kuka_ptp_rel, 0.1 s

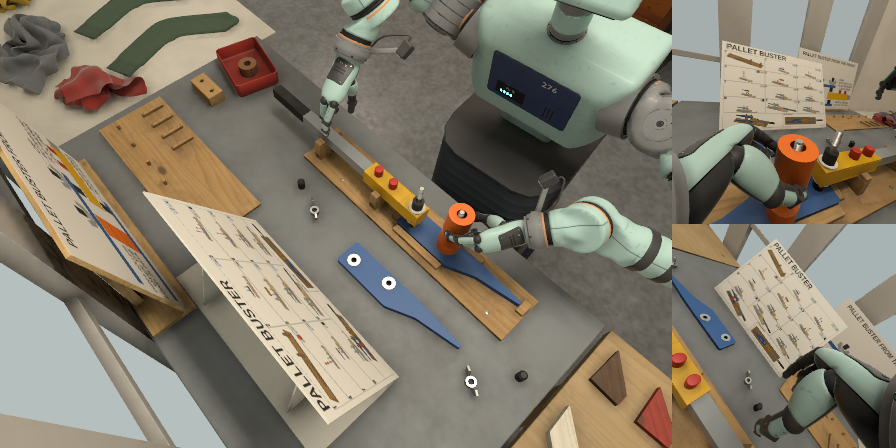R joints 137 89 -95 127 -116 85 -140, 487 -203 1044, 0 0 -100, 100 8 0, 40, tips 13 3 105, 12 75 105, 6 37 62. L joints 58 74 -36 137 72 -47 110, 464 73 955, -7 -82 -57, -100 9 -1, 26, tips 12 -13 104, 12 -65 105, 5 -38 53. Torso joints 142. Base. Camera 898 191 1669, -35 -35 -87, -69 73 -1

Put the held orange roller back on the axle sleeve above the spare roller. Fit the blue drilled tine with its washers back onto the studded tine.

L: PTP_REL {A1 -0.81, A2 -0.52, A3 -0.23, A4 -0.05, A5 -1.16, A6 0.19, A7 -0.08}
L: GRIP(11.0)
